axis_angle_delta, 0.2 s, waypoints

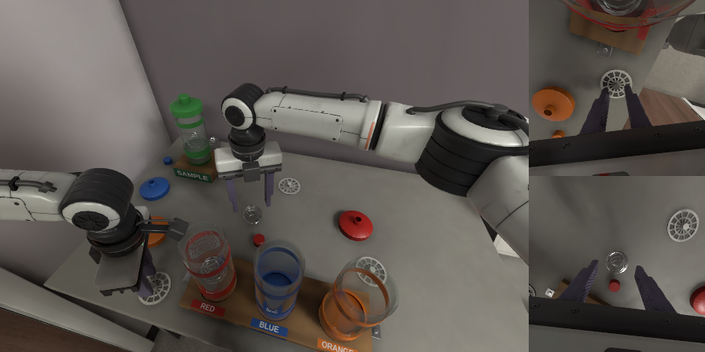R 490 54 73, 0 0 -100, 26 -97 0, 70. L 304 251 41, -4 13 -99, -97 -26 0, 29. Base. Head 3 45. Camera 151 4 514, 70 4 -71, 5 -100 0

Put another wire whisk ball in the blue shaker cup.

right position: 0.0 0.0 -1.1
left position: 0.0 0.0 0.0; rotation: -0.76 -0.60 -0.24 0.1
base: 0.0 0.0 0.0
